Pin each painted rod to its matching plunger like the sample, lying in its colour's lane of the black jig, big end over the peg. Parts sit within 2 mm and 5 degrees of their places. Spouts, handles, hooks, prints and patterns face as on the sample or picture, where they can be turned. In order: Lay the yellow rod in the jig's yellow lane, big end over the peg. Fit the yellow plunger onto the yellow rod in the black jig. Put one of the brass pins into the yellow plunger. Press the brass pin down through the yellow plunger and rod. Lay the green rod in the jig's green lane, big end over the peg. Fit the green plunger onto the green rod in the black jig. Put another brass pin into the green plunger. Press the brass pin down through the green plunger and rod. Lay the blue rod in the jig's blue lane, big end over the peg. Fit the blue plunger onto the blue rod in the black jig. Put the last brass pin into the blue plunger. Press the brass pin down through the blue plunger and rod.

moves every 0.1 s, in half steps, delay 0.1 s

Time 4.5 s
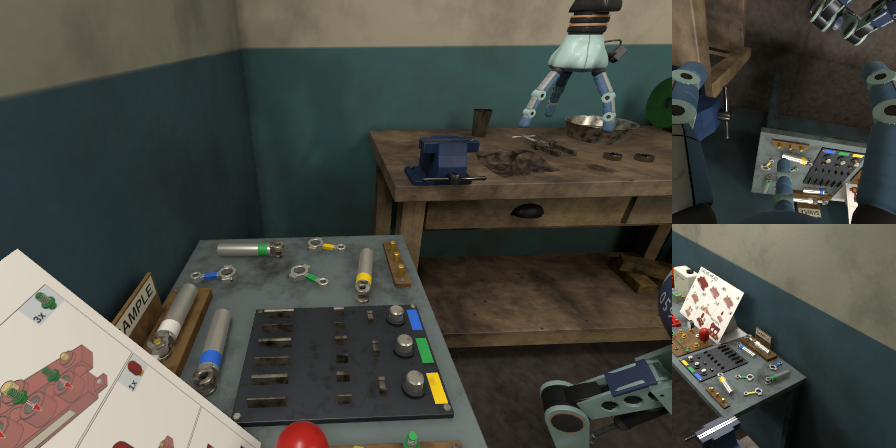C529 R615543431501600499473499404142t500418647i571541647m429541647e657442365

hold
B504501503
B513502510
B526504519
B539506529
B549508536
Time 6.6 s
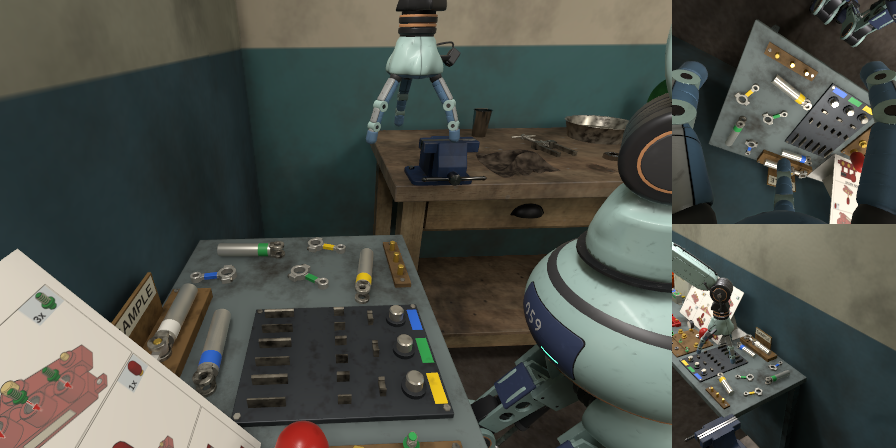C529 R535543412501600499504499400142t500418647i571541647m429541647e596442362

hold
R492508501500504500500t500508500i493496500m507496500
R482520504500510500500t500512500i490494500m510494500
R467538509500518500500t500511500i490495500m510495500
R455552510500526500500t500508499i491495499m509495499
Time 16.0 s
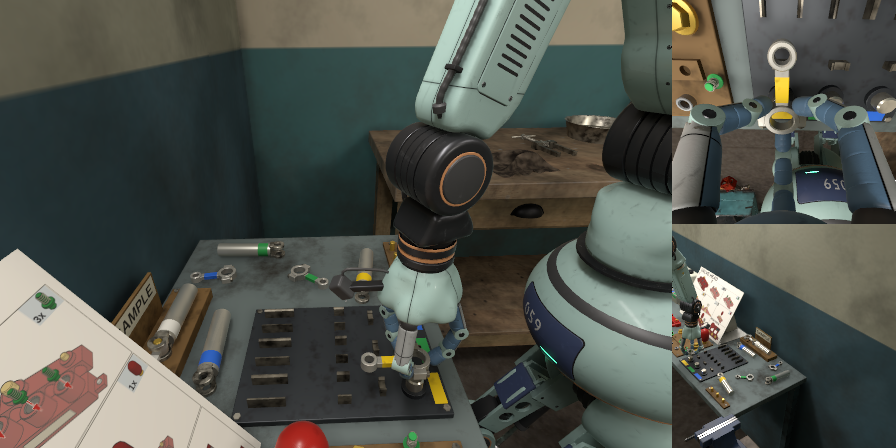C529 R527596330502600499548500588028t500479646i515509646m476513646e562455347

R502516498
hold
R500502500
hold
hold
R500500502500498500500
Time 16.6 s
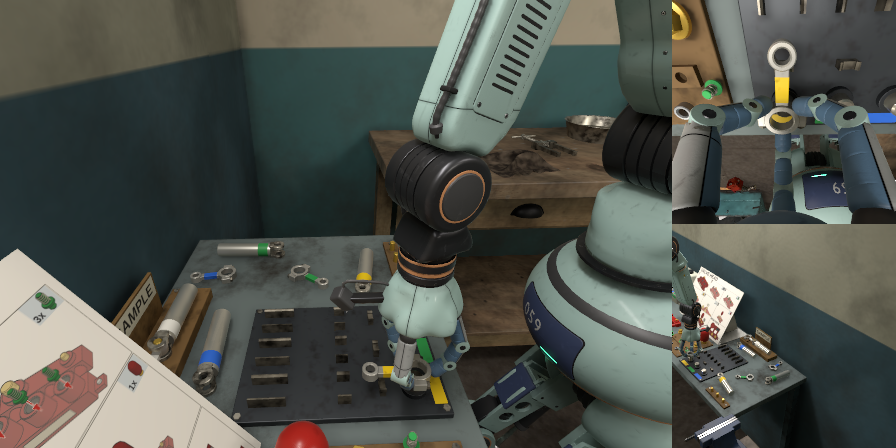C529 R528598330502600499549500587028t500479646i515509646m476513646e561456346

R500502502500496500500
R500504502502496500500i484492492m519491492
R500508502502496500500
R500512502
R500516502500498500500
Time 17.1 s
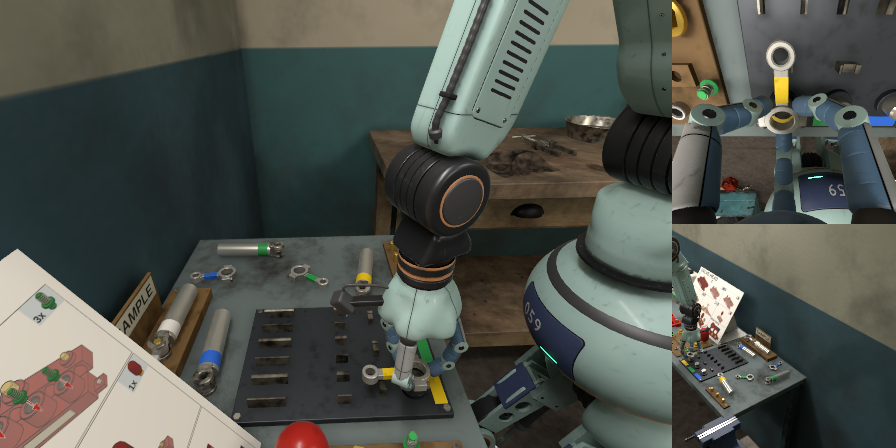C529 R528600331502600500546499589028t500479645i516508646m476514646e559458346

R500518500
R500516500
R500512500i483493491m518489492
R500508500
hold
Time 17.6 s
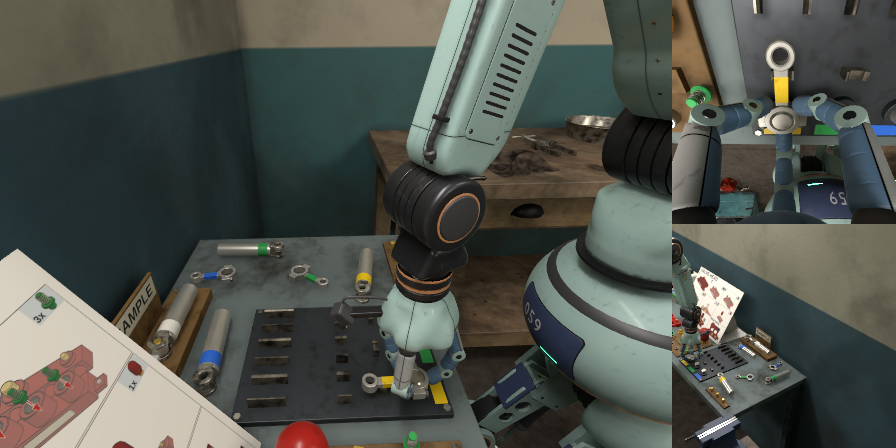C529 R528603331502600500546499589028t500479645i516509646m476513646e556460345

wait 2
Rt500506498i491496496m510495497
Rt500499500i499500500m501500500
Rt500498500i502501500m498501500
Rt500496500i503502500m497502500
Rt500490500i513508500m492505500
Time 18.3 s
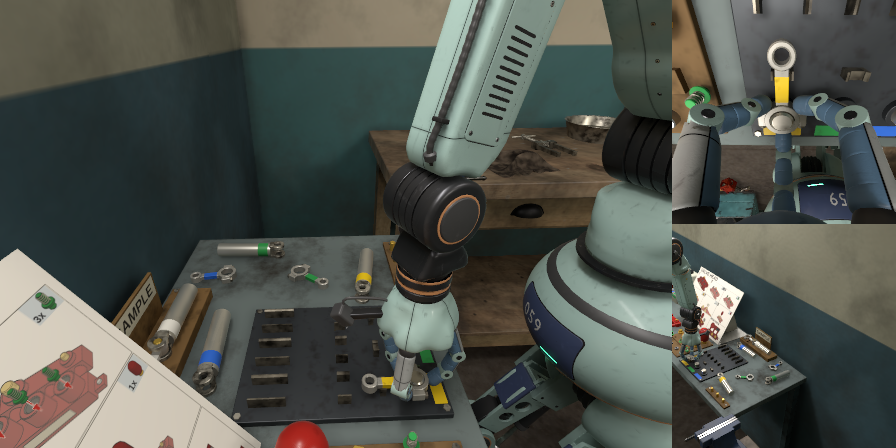C529 R528603331502600500546499589032t500477646i518509646m474514647e556460345

Rt500490501i514509500m492505500
Ri510506500m497502500
Ri503502500m502499500
hold
hold
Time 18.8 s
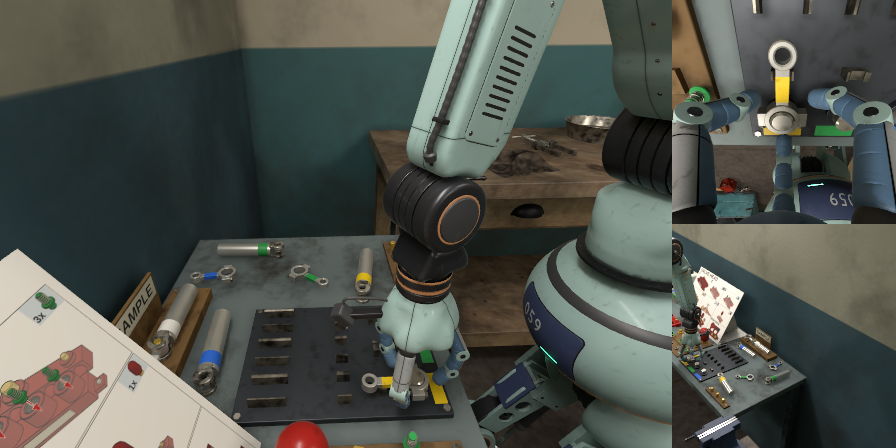C529 R528603331502600500546499589052t500467647i530517646m469517647e556460345

hold
R500492500
R500482500
R500466502
R499454508500496500500
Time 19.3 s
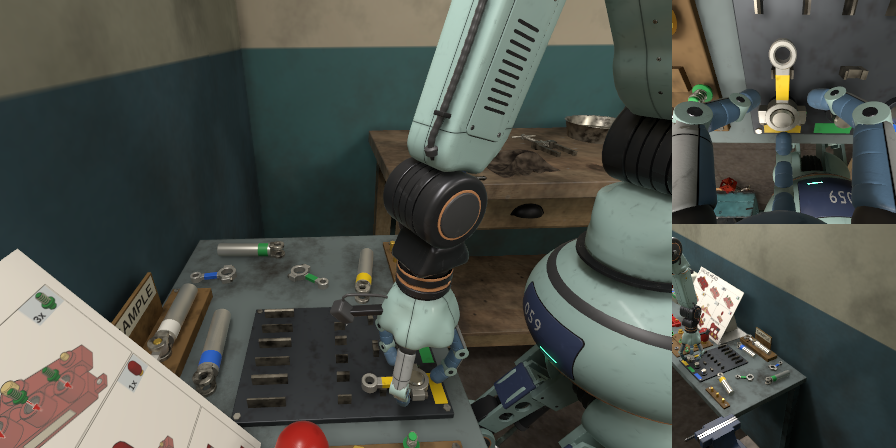C529 R528601331502600500546499589051t500467647i529517647m471517647e559457346

R497452523500490500500
R496460541500484500500t500494500i505503500m495503500
R493474566500476500500t500491500i507504500m493504500
R492488588502468500500
R489498598502462500500
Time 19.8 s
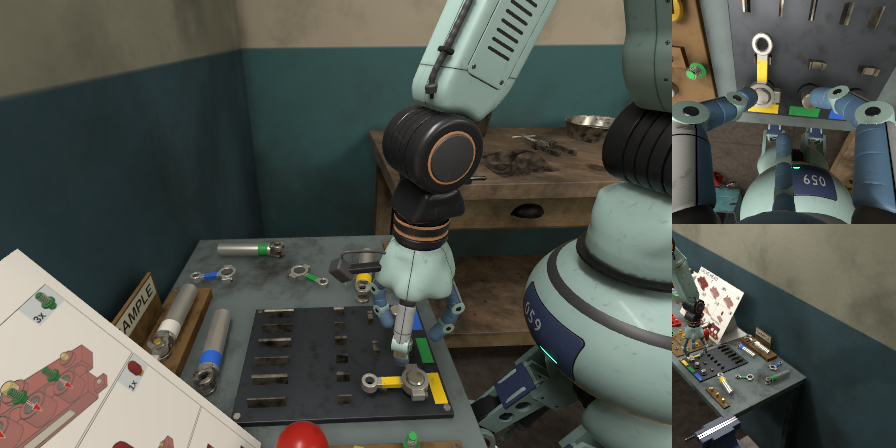C529 R526591342502600500531500595063t500460647i534519647m466519647e567452354

R488502601500460502500t500499500
R489502607500458502500
R490502604502458502500
R490502604502458502500
R490504602502460500500
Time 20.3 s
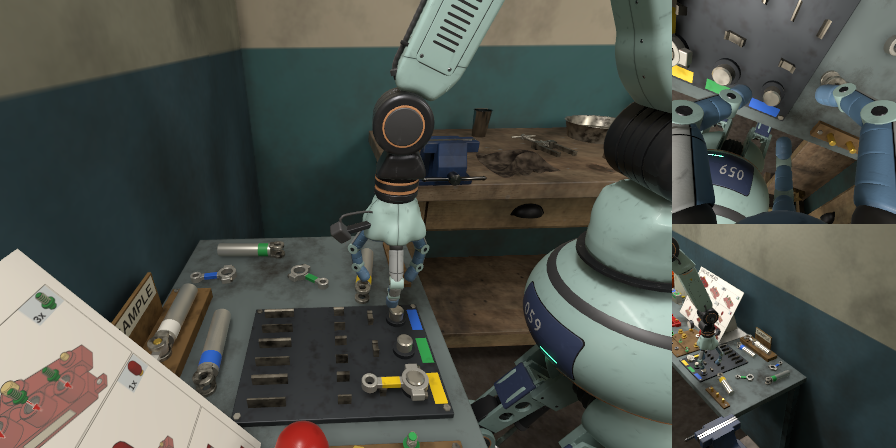C529 R523591370501600499493501600067t500458647i536521647m464521647e565452365

R491508594504464499500
R491512584502468502500
R494516559502476502500
R495520539502484500500
R497520519502492500500
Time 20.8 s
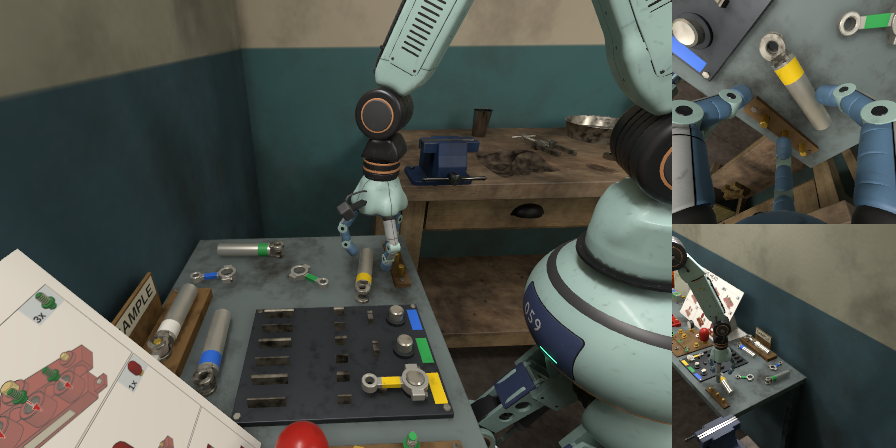C529 R521594391500600499466501594067t500458647i536521647m464521647e561456374

R499514506
R500508500
hold
hold
hold
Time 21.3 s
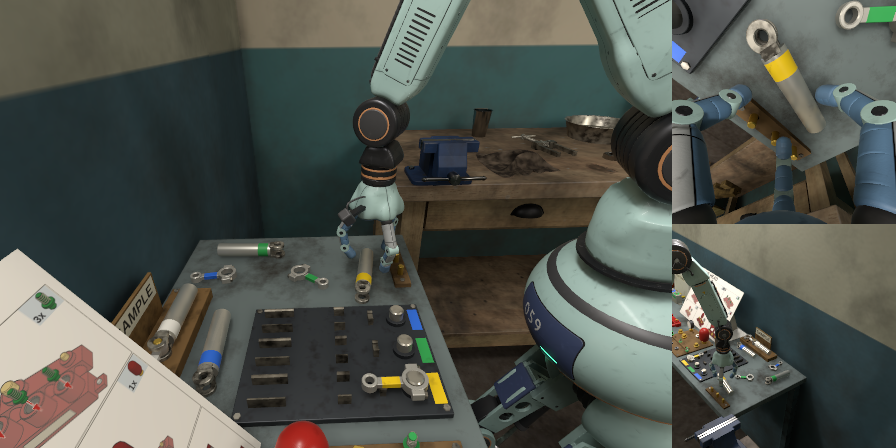C529 R521596393500600500464500593067t500458647i536521647m464521647e559457375

R500504498
R500510498
R500518498
R500524498500498500500
R502528498
R500530500
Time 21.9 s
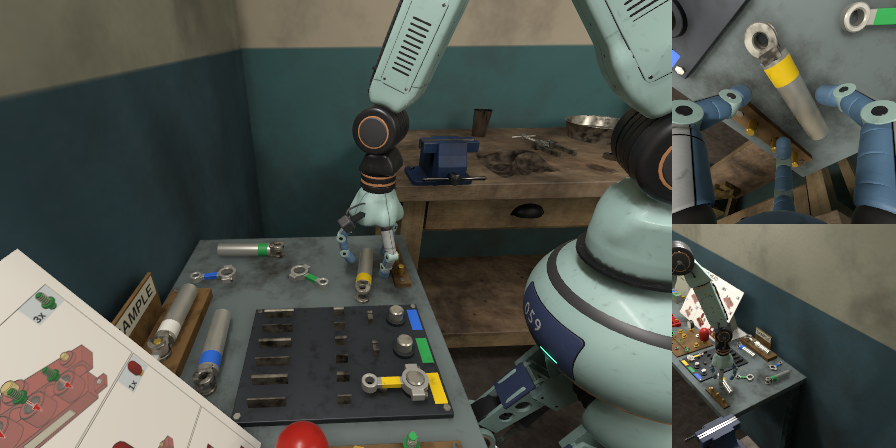C529 R521601392500600500463500593067t500458647i536521647m464521647e555460376

R500528500
R500520500
R500514500
R500508500
R500504500
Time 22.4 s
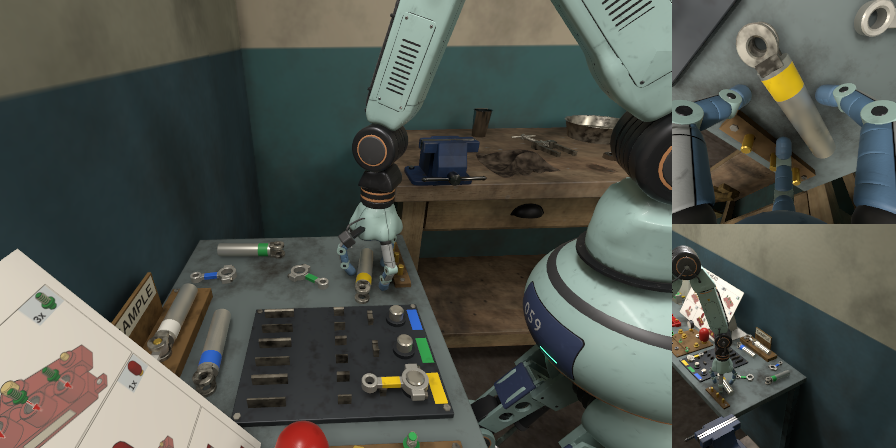C529 R521607392500600500463500593067t500458647i536521647m464521647e551464378

hold
hold
Rt500505500i496498500m505498500
hold
Rt500505500i496498500m505498500
Rt500505500i496498500m505497500
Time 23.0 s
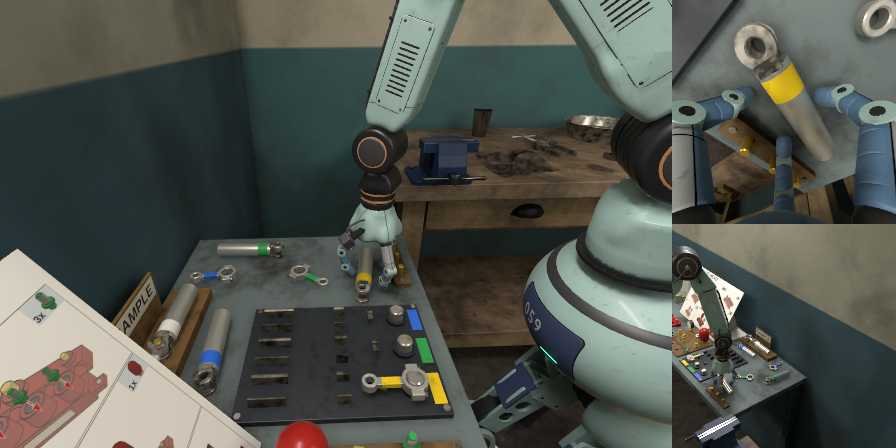C529 R521607392500600500463500593060t500462647i533519647m467519647e551464378

Rt500505500i496498500m505497500
Rt500505500i499499500m505497500
Rt500505500i501500500m505497500
Rt500505500m505497500
Rt500505500i500501500m505497500
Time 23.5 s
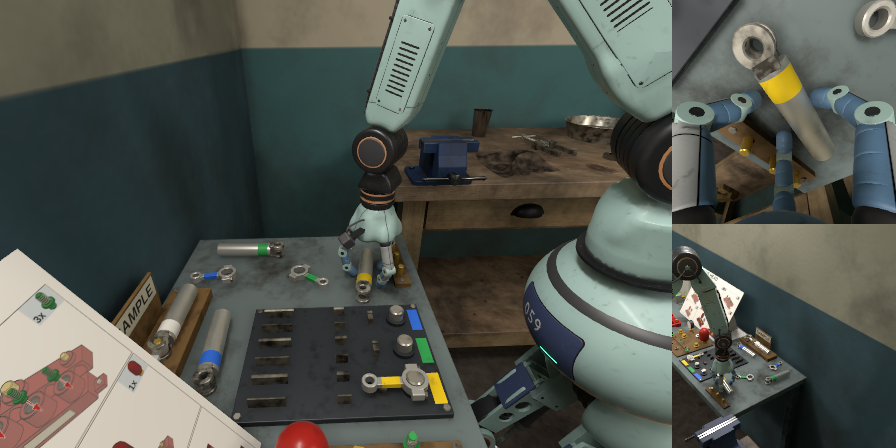C529 R521607392500600500463500593048t500470647i532518647m474515647e551464378

Rt500505500m505497500
Rt500505500m505497500
Rt500505500m505497500
Rt500505500m505497500
Rt500505500m505497500
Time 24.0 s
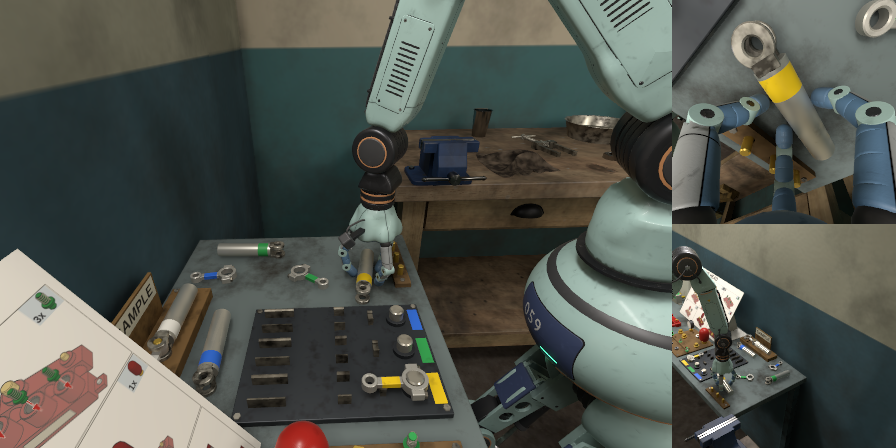C529 R521607392500600500463500593038t500477647i532519647m482511647e551464378

Rt500505500m505497500
Rt500505500m505497500
Rt500505500m505497500
Rt500505500m505497500
Rt500505500m505497500
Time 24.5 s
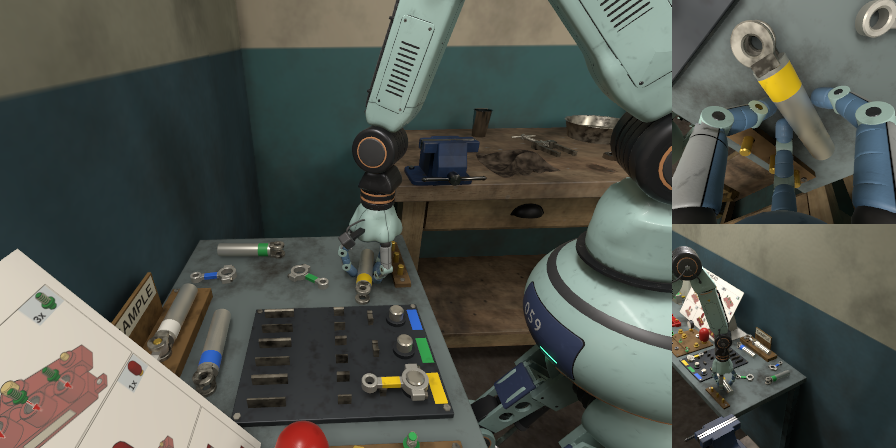C529 R521607392500600500463500593028t500485647i532519647m488507647e551464378

Rt500505500m506497499
Rt500506500m507496499
Rt500506500
Ri499499500m503499499
Rt500510493i485491495m514493490
